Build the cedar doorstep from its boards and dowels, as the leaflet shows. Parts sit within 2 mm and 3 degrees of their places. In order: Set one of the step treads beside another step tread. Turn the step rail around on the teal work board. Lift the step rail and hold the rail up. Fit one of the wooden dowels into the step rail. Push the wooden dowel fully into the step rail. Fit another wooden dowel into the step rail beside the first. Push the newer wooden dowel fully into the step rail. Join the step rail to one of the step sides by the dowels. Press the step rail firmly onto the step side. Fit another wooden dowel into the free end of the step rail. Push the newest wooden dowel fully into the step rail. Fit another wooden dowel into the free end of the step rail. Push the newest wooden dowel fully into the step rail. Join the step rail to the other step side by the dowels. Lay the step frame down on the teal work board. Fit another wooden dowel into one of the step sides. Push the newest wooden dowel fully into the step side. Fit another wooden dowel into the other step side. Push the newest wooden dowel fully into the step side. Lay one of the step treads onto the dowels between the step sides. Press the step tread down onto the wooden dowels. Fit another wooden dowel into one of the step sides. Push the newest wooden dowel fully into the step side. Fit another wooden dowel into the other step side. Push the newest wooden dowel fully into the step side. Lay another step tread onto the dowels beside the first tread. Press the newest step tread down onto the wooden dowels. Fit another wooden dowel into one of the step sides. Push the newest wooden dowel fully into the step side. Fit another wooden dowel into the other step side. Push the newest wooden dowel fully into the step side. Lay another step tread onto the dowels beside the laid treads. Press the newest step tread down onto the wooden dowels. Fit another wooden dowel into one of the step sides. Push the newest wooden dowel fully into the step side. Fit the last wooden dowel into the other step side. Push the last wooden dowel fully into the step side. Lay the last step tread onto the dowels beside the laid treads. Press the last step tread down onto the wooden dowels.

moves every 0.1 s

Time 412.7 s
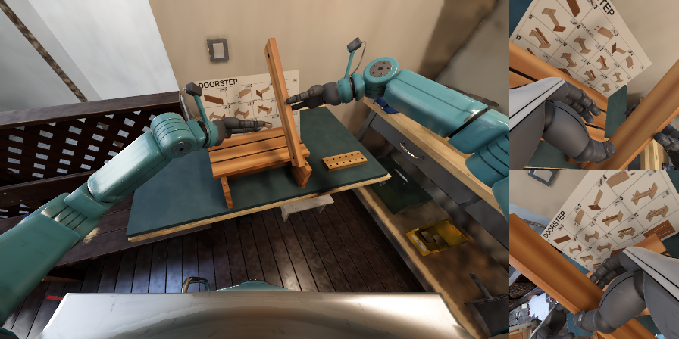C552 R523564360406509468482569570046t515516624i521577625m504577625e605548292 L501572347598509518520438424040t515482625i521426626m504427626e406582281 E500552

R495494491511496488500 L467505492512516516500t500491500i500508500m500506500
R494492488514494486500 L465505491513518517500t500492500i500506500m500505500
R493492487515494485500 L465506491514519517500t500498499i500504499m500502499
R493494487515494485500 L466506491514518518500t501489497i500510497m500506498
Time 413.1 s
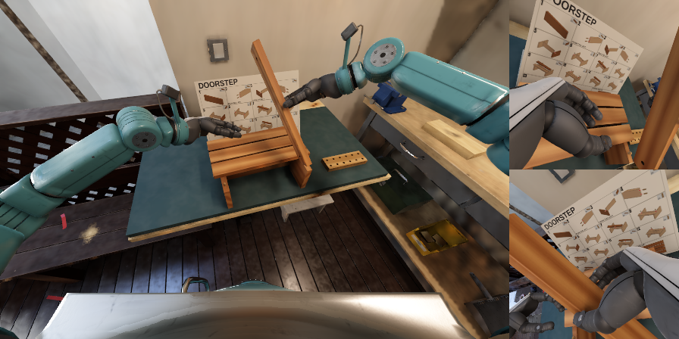C552 R520562355413535465490556582046t515516624i521577625m504577625e607542292 L486576342595532497511459410025t515474624i521434625m504434625e390570277 E500552

R493497487515494484500 L467505491514518518500t500500499i500501500m500501500
R493501486516494484500 L471505493513519518500t501490498i500505499m500503499
R493504486516494485500 L475506494513519518500t500503502i500496502m500498501
R493507486515493485500 L480506494513518518500t500498500i500502500m500501500
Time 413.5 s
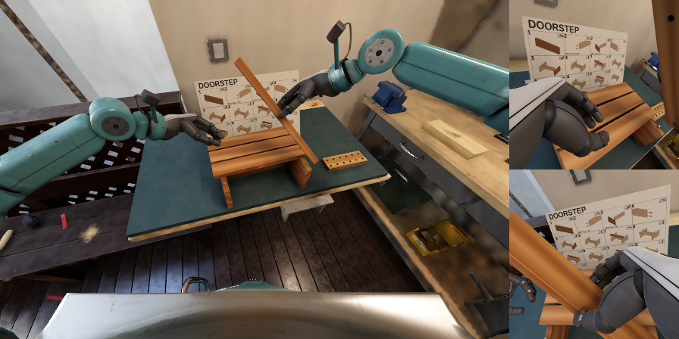C552 R518564349428562469493538592046t515516624i521577625m504577625e608535291 L473579338580557482494478403017t516469624i521437625m504436625e382562273 E500552

R492511486515493484500e499485500 L483506496514518518500t499504502i500497501m500498501
R492513485515494484500 L485506497514519517500i500498500
R492515485515494484500 L486506497513519517500
R492517485515494484500 L487506496513518518500t500501500
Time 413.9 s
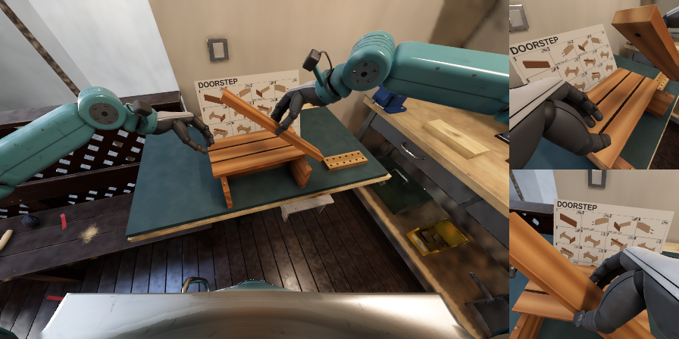C552 R515570343448583480490518598046t515516624i521577625m504577625e607530291 L466582337557579477471493404022t515471625i521435625m504435625e381558273 E500552

R491519485516494484500 L488507496514518518500
R491521485516494484500 L488507496514518518500
R491524485515494485500 L488507496514518517500e498490501
R492526485515494485500 L488507495513518517500e498491500
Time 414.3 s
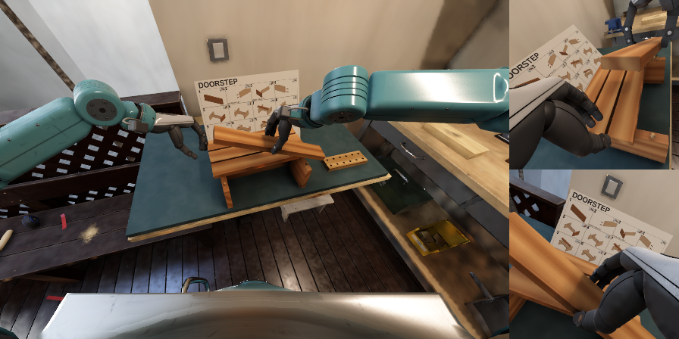C552 R512581337470595497484498599046t515516624i521577625m504577625e603529294 L460586335529594484447502415022t515472624i521435625m504435625e380555274 E500552

R492526485515494484500 L488508495513518517500
R493525486514494485500 L489508495512516516500
R493523488513495487500 L490506496510514514500
R495523491510496491500 L493504497508511510500
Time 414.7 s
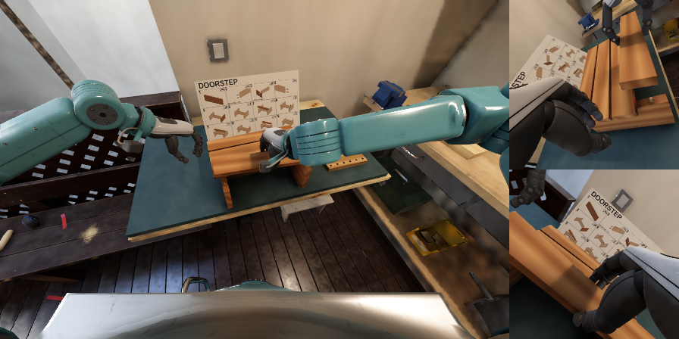C552 R510591333488598514475484595046t515516624i521577625m504577625e595532299 L454589334506600495431501428022t515472624i521435625m504435625e380554274 E500552

R496523493506497494500e485511507 L496503498505507507500
R498521496503499496500 L498502499502503504500
R499518498
R500510500
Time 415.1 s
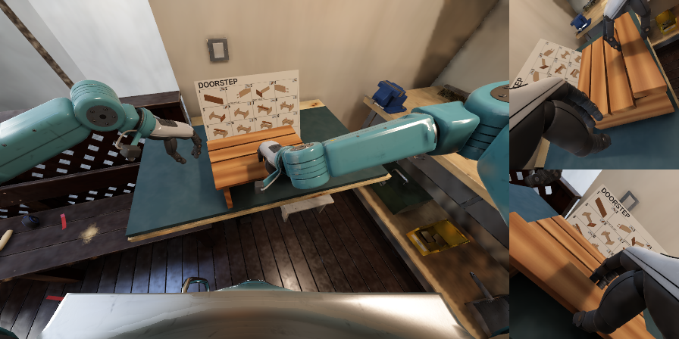C552 R509600331493598519471480594046t515516624i521577625m504577625e591537301 L453590333500600500426500433022t515472624i521435625m504435625e379553273 E500552

R501503500501500500500
hold
hold
hold
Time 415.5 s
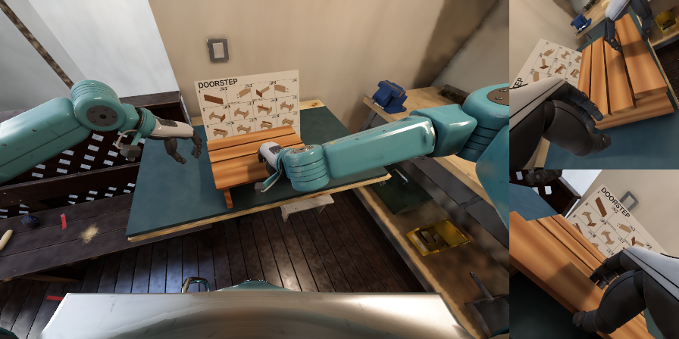C552 R510601331493598520471479593046t515516624i521577625m504577625e591538301 L453590334500600500426500433022t515472624i521435625m504435625e379553274 E500552

R498501501500500499500
R497502501500500498500
R498503500
R499503500501500499500
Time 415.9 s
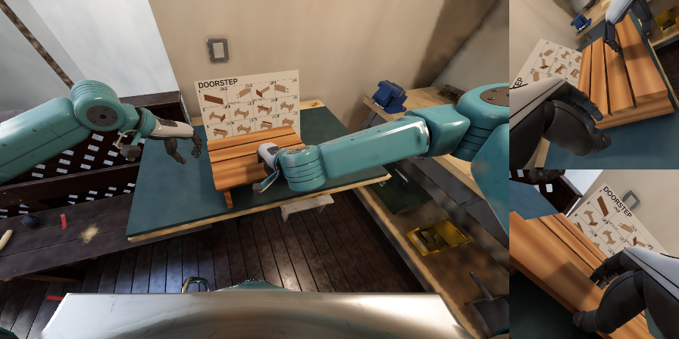C552 R509602331495598520471479593046t515516624i521577625m504577625e589538302 L453590334500600500426500433022t515472624i521435625m504435625e379553274 E500552

R499503500
R499504500
R500504500
R500504500
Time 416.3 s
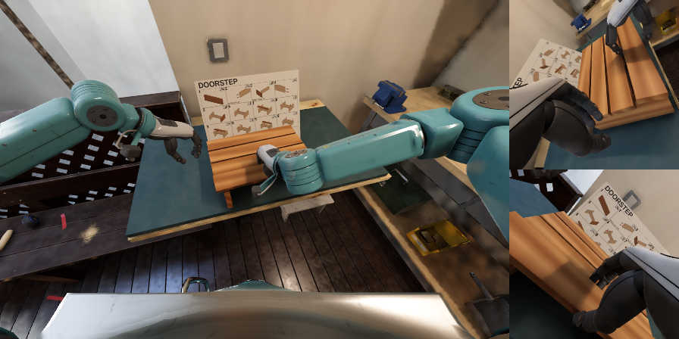C552 R509603331496598521471479593046t515516624i521577625m504577625e588540302 L453590333500600500426500433022t515472624i521435625m504435625e379553274 E500552

R500503500
R500502500
R500501500
hold
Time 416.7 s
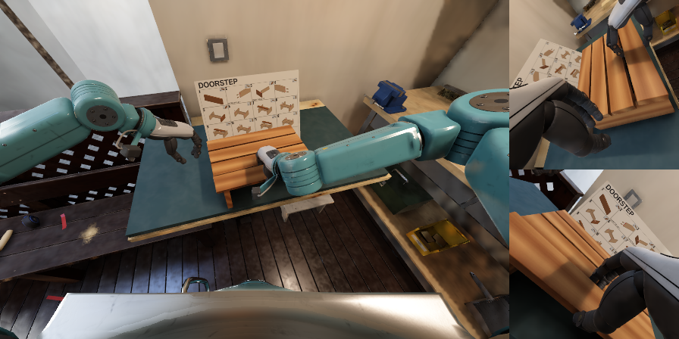C552 R509605331496598521471479593046t515516624i521577625m504577625e588541302 L453590334500600500426500433022t515472624i521435625m504435625e379553274 E500552

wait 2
Rt501516498i499490499m500495499
Rt501500500i500499500m500499500
Rt500499500i500501500m500501500
Rt500499500i500502500m500502500
Rt500499500i500502500m500502500
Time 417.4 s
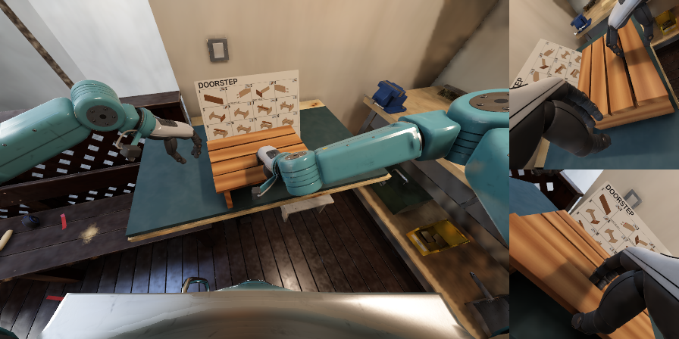C552 R509604331496598521471479593051t515513625i521579626m504579625e588541302 L453590334500600500426500433022t515472624i521435625m504435625e379553274 E500552

Rt500498500i500503500m500503500
Rt500493500i500508500m500507500
Rt500494500i500509500
Rt500497500i500504500m500503500
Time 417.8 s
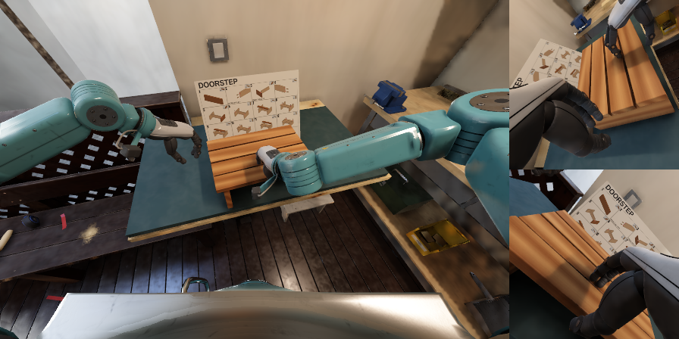C552 R509604331496598521471479593064t515508625i521587626m504586625e588540302 L453590334500600500426500433022t515472624i521435625m504435625e379553274 E500552

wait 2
R500499500i500499500
hold
R500499500
R500499500 L505501498
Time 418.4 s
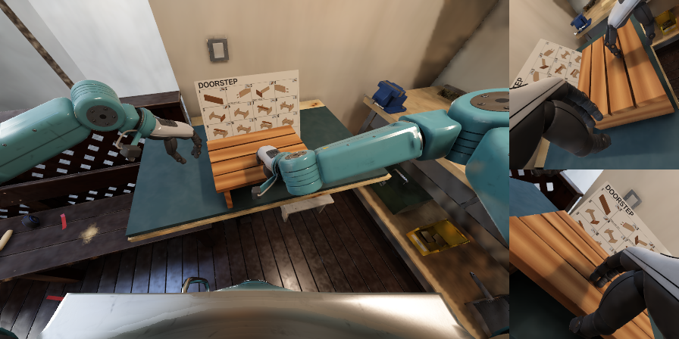C552 R509604331496598521471479593063t515508625i521586626m504585626e588540302 L453590334500600500426500433022t515472624i521435625m504435625e379553274 E500552

R500498500 L513502494
R500494500 L524504488
R500487500e500488500 L536506484
R504485501499499500500t500505500i500495500m500494500 L541507481
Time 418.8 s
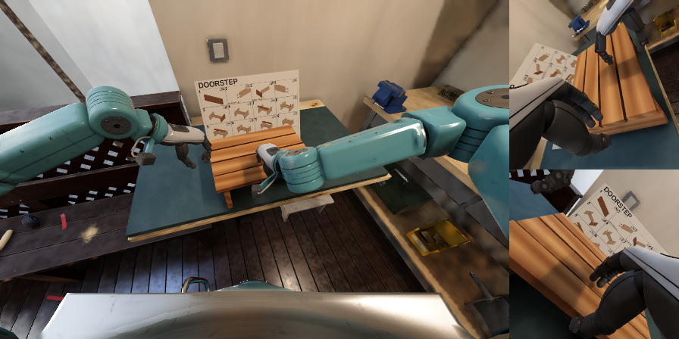C552 R509601331496598521471479593063t515508625i521586626m504585626e589538302 L463592329500600500426500433022t515472624i521435625m504435625e383556278 E500552

R511488503498498499500t500511500i500490500m500489500 L540507481
R522493507496496499500t500511500i500489500m500488500 L533506485500497500500
R532496512495494498500t500511500i500488500m500487500 L522504491500494499500
R542499515493492497500t500510500i500488500m500493500 L511503495500489499500
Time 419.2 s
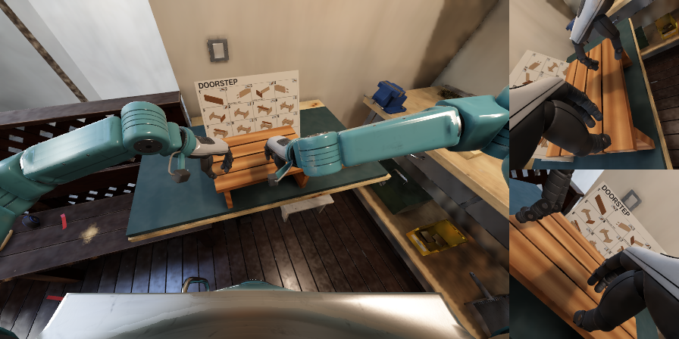C552 R515598333496599517466483593043t515518625i521576626m504574626e598533297 L476594323500600500428500430022t515472624i521435625m504435625e391560284 E500552

R550499517492490497500t500509500i500494500m500494500e541483471 L504503498500483500500
R550498517492489498500t500503500i500495500m500496500e534482471 L501503499500478500500e510505507
R545498515493490498500t500501500m500499500 L500502500500475500500
R535498512495492498500t500506499i500494499m500497499 L500502500501473500500
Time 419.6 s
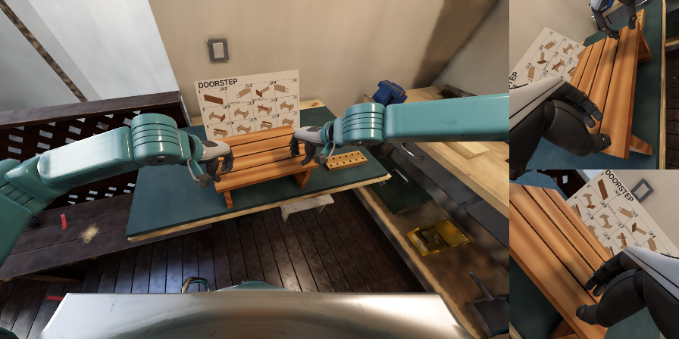C552 R536597340498600505453494588026t515526625i521567626m504566626e612527286 L478595322500600500449500414022t515472624i521435625m504435625e395563287 E500552

R525499509496495498500t500502500i500499500m500499500 L500504500500472500500
R515499506497497499500m500499500 L500503500500474500500
Rt500499500i500502500 L500502500500477501500
R501500500 L500502500500481501500
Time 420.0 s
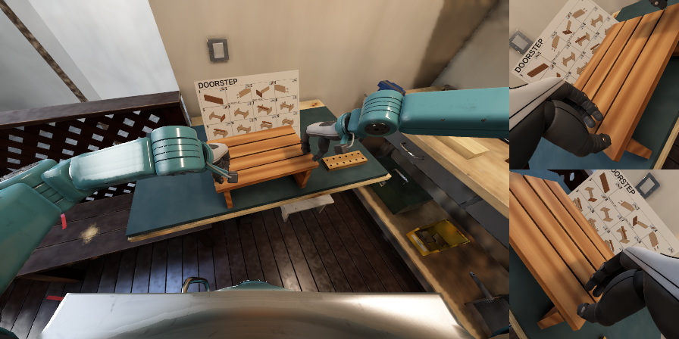C552 R545597343499600500447500585022t515528625i521564626m504565625e615525283 L478596322500600500486500401022t515472624i521435625m504435625e404567291 E500552

L500501500500487500500
L500501500500492500500
hold
L500500500
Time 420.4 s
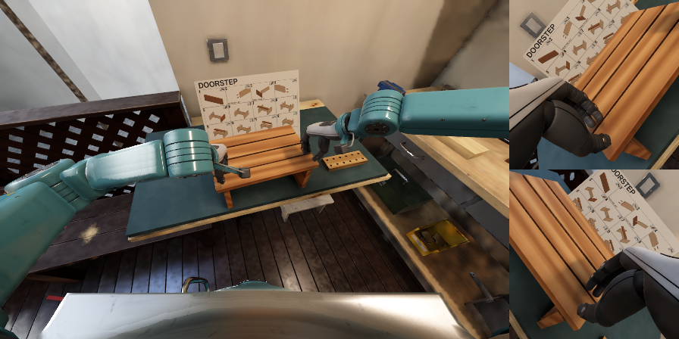C552 R545597343500600500447500585022t515528624i521565625m504565625e615525283 L478597322500600500504500400022t515472624i521435625m504435625e408568293 E500552

hold
hold
R500506500 L499506501
R499512501 L499512501
R499513501 L499513500e497502497
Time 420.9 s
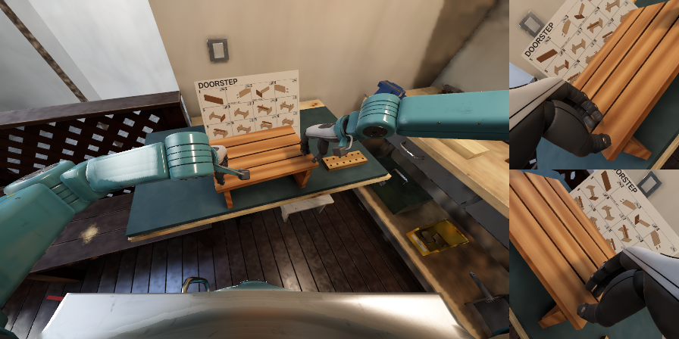C552 R545599343500600500447500585022t515528624i521565625m504565625e615527284 L477599322500600500504500400022t515472624i521435625m504435625e407569292 E500552

R500510501 L500510500
R500509500 L500509500
R500509500 L500510500
R500513500 L500512500
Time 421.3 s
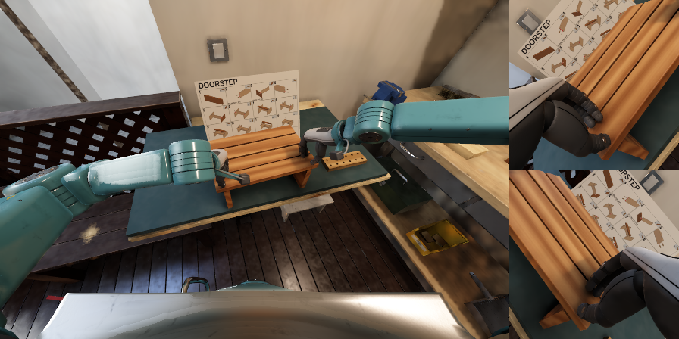C551 R545602344500600500447499585022t515528624i521565625m504565625e614528285 L477602323500600501504501400022t514471624i521435625m504435625e407570292 E500552

R500517500 L500515501
R501518500m500501500 L499517501
R502520500t501501501e499507502 L499520501
R502521500t502502501e499507502 L499520501t502501501
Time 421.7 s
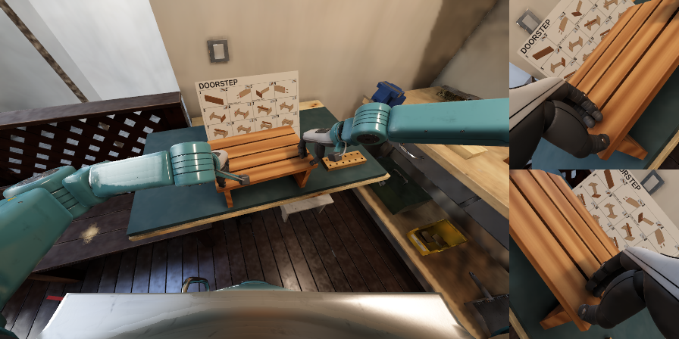C551 R544603345499600501447499585023t513527624i521565625m504565625e614529287 L478603324501600501504501400022t514471624i521435625m504435625e407571292 E500552

Rt502504500i500498500m500499500
R502521501t503509498i500494499m500496499 Lt503502501
Rt503514497i500491498m500495499
Rt503513497i500493498
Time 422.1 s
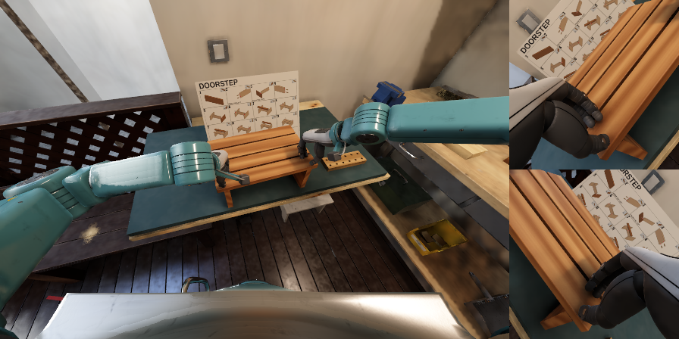C551 R544603345500600501447499585021t513527624i521563625m504563625e613529287 L478603324501600501504501400022t514471624i521434625m504435625e407571292 E500552

Rt504511498i500497499m500499499 L499520501t502498501i500502500m500501500
R502519503t504508499i500501500m500501500 L499519501t502495499i500504499m500502499
R502511504t503503500i500505501m500504500 L499511501t502498500i500502500m500500499
R502501504t503496501i500510501m500508501 L499501502t502504501i500497500m500495500
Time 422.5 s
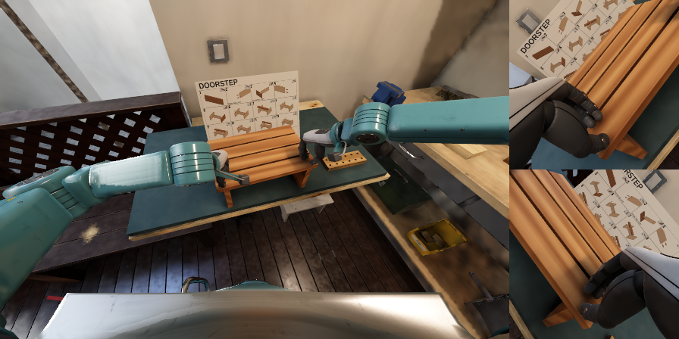C551 R545603344500600499447501585015t513530623i521559624m504562624e613528286 L478603323501600501504501400020t514470623i521434625m504436624e406571292 E500552

R501485503t502491502i500513502m500510502 L499486501t501508501i500494500m500492501
R500468501t501495501i500508501m500504501 L499469500t500506501i500496500m500496501e502477512
R500456498t500492501i500508501m500506501 L500456498t500508500i500493500m500494500e500459518
R502455498t500489500i500510500m500510500 L500452499t500511500i500490500m500490500e499448518
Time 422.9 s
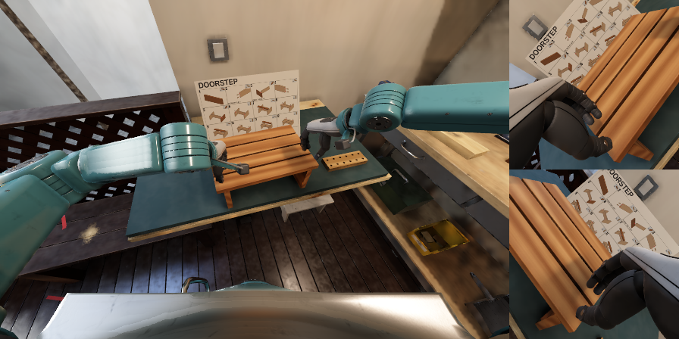C551 R545591343500600500447500585032t515524624i521570625m504570625e615523282 L477591322500600501504501400033t515477624i521429625m504429625e407562295 E500552

R509459497t500485500i500515500m500515500 L500450501t500516500i500485500m500485500e498442514
R518462494t500484500i500515500m500516500 L500447501t500516500i500485500m500485500e498439509
R528463488 L500450499e499445504
R534464485 L500458499t500505500e499451499
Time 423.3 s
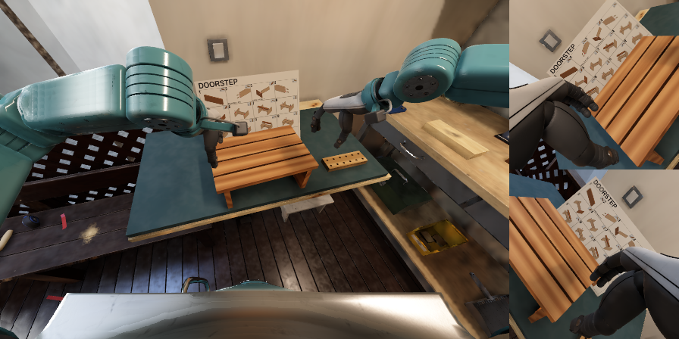C552 R552574340500600500447500585066t515507625i521587625m504588626e621518273 L477570322500600501504501400067t515494624i521412625m504412625e407537299 E500552

R533467485i500502500 L501470500e498463497
R528471488 L500480501e498472496
R521479491 L500491501e499486498
R514486495 Le500496500
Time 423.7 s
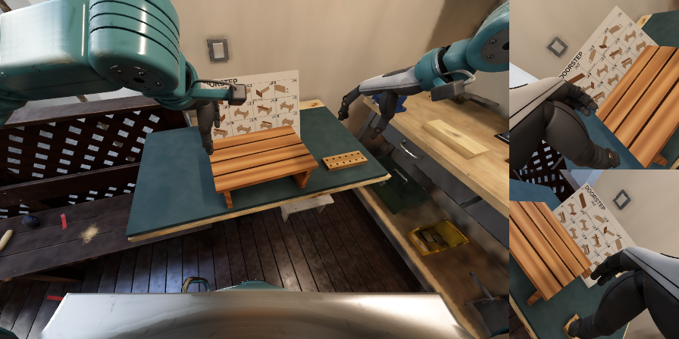C552 R564562335499600500447499585070t515504625i521589625m504590626e627519262 L477560322500600500504500400070t515496625i521411625m504411625e406525298 E500552

R507494498 L500501500
hold
hold
hold
hold
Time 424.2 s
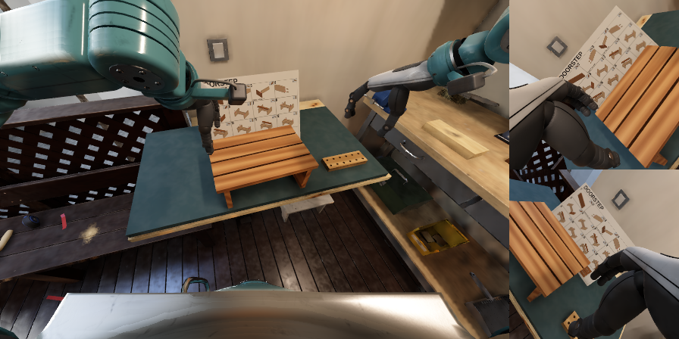C552 R566560334500600500447500585070t515504625i521589625m504590626e628519261 L477560322500600500504500400070t515496625i521411625m504411625e406525298 E500552

R500501500
hold
R500501500 L500501501
hold
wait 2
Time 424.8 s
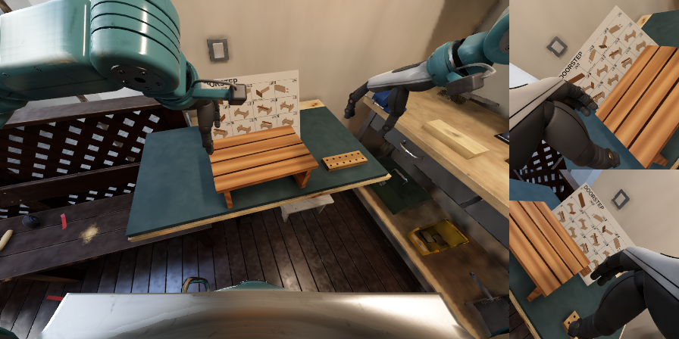C552 R566560334500600500447500585070t515504625i521589625m504590626e628519261 L477560323500600500504500400070t515496625i521411625m504411625e406525298 E500552

hold
hold
hold
hold
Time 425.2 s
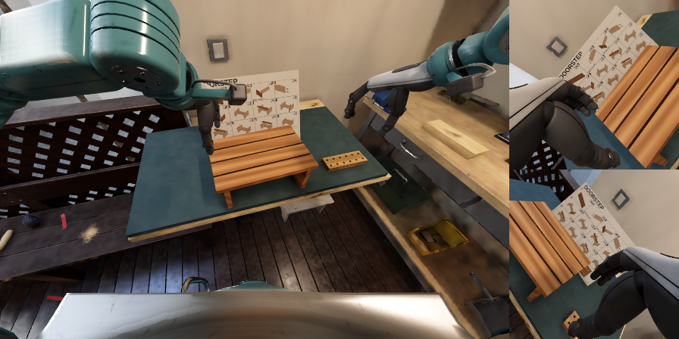C552 R566560334500600500447500585070t515504625i521589625m504590626e628519261 L477560323500600500504500400070t515496625i521411625m504411625e406525298 E500552

hold
